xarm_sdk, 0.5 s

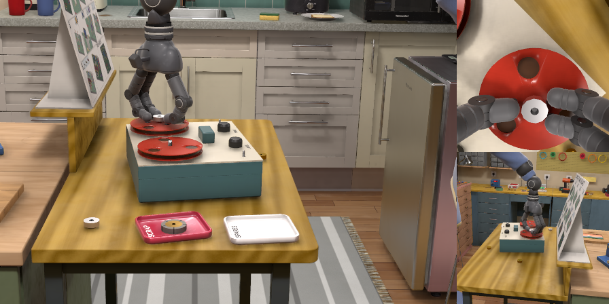R 789 -79 100, -1 0 -100, 88 -47 0, 27, tips 0 -25 158, 15 24 160, -15 24 160. Base. Camera 355 1443 512, 18 -94 -29, -98 -19 2
arm.set_servo_cartesian([788.7, -78.7, 100.3, -179.7, 0.3, 62.0])
arm.set_gripper_position(150)
arm.move_thumb(0.0, -25.5, 158.2)
arm.move_index(15.2, 23.8, 160.0)
arm.move_middle(-15.2, 24.2, 159.9)
base.move(0.0, 0.0, 0.0)

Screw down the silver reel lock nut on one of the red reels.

arm.set_servo_cartesian([788.4, -78.8, 99.9, -179.6, 0.2, 59.3])
arm.set_gripper_position(94)
arm.move_thumb(0.0, -22.3, 158.3)
arm.move_index(15.2, 16.9, 160.0)
arm.move_middle(-15.2, 17.2, 159.9)
